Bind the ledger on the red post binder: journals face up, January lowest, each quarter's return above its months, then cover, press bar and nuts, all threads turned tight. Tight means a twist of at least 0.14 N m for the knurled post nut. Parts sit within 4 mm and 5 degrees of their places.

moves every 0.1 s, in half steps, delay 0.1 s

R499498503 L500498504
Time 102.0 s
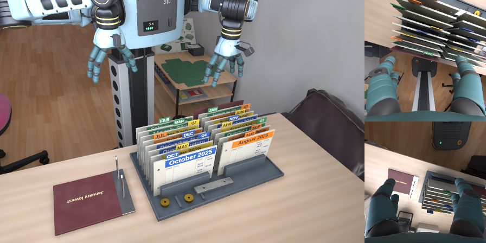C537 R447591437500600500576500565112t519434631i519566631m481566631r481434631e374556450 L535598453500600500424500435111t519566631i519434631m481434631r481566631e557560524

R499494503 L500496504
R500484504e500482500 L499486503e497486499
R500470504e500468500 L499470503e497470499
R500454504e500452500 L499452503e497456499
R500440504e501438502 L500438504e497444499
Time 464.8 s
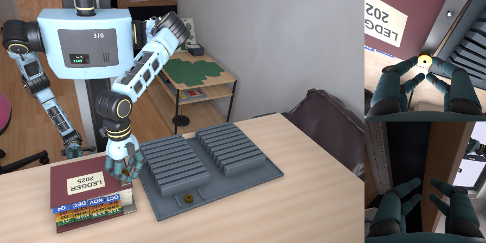C537 R398703442539487409508402518016t519484631i519517631m481516631r481484631e341646513 L465644380510599490569500573021t519518631i519481632m481492628r481509628e490563450

L486500493500620500500
L482500495500632500500
L481500498500638500500
L481500502498638501500
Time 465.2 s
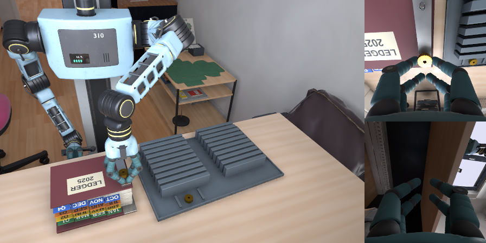C537 R398703442539487409508402518016t519484631i519517631m481516631r481484631e341646513 L462644378503599487597500523020t519518631i519481632m481492628r481509628e494566451

L481500507498640501500
L483500510498638501500
L484500512498638501500
L485500516498638501500
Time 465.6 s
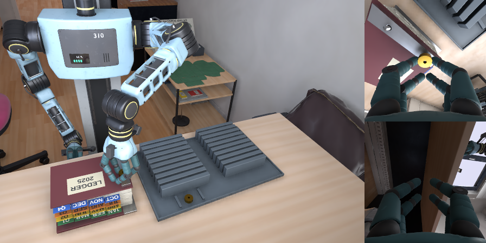C537 R398703442539487409508402518016t519484631i519517631m481516631r481484631e341646513 L459644379492599488585500447020t519518631i519481632m481492628r481509628e498571451

L489500519500638500500
L492500521500640500500i500512495e492518493
L495500522500640500500
L500500522498640501500
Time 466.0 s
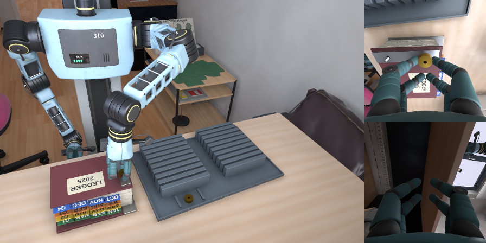C537 R398703442539487409508402518016t519484631i519517631m481516631r481484631e341646513 L457644382486599497523500403020t519518631i519481632m481492628r481509628e498575450

L503500521498638501500
L507500519500638500500
L510500517500638500500
L512500516500638500500
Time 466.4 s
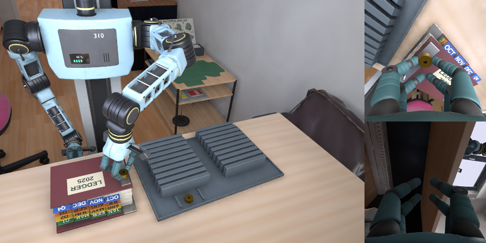C537 R398703442539487409508402518016t519484631i519517631m481516631r481484631e341646513 L457644385488599507448500415020t519518631i519482631m481492628r481509628e497578449

L515500513500638500500
L518500509500638500500
L519500507502638499500
L519500502502640499500
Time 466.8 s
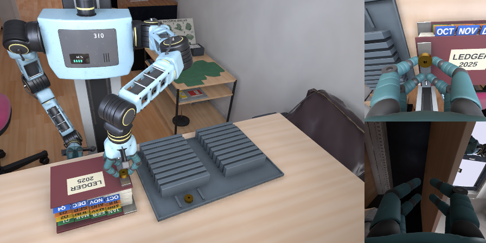C537 R398703442539487409508402518016t519484631i519517631m481516631r481484631e341646513 L460644387497599513403500476020t519518631i519481631m481492628r481509628e495579448

L520500500500640500500
L518498496500638500500e497490499
L516498492500638500500e500490500
L513498490500638500500
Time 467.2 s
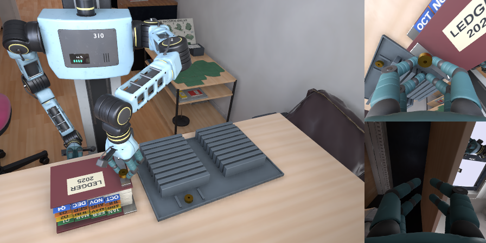C537 R398703442539487409508402518016t519484631i519517631m481516631r481484631e341646513 L464644387507599512415500552020t519518631i519481631m481492628r481509628e494579448

L511498486500638500500
L508498483500638500500
L503500483500640500500
L499498485499632498500
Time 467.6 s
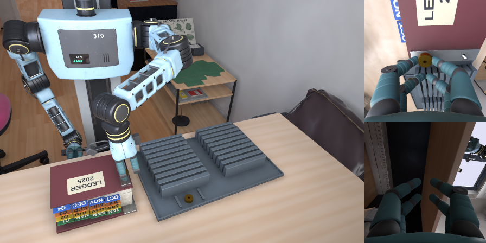C537 R398703442539487409508402518016t519484631i519517631m481516631r481484631e341646513 L466644384513599503476500597020t519518631i519481631m481492628r481509628e495578448

L499498489499596498500
hold
L500498500500522500500
hold
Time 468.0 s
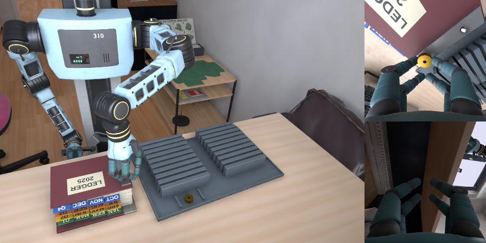C537 R398703442539487409508402518016t519484631i519517631m481516631r481484631e341646513 L466644381514599495534500594020t519517631i519481631m481492628r481509628e497579449

hold
hold
hold
L500500504500492500500t500498499i500506498
L501500506500478500500t500501500i500501500
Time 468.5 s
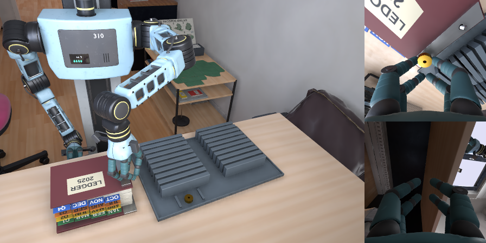C537 R398703442539487409508402518016t519484631i519517631m481516631r481484631e341646513 L466644381513599495537500593020t519517631i519481631m481492628r481509628e497579449

L501500511500440500500t500502500i500498500m500498500r500502500
L501498517500402500500t500504500i500496500m500495500r500505500
L499500521500374500500
L497498521500362500500
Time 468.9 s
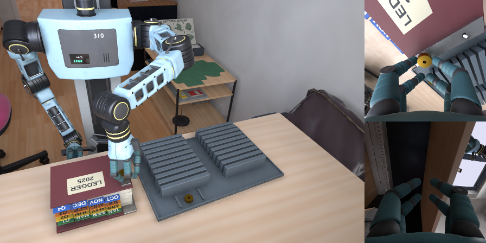C537 R398703442539487409508402518016t519484631i519517631m481516631r481484631e341646513 L466644383514599499510500599026t519520631i519478632m481491628r481511628e496579449

L492498520500358500500i500501500m500494501r500505501e484496494
L488498517500358500500m500493502r500506502e487498495
L485498516500358500500m500492502r500506502
L484498512500356500500r500505502
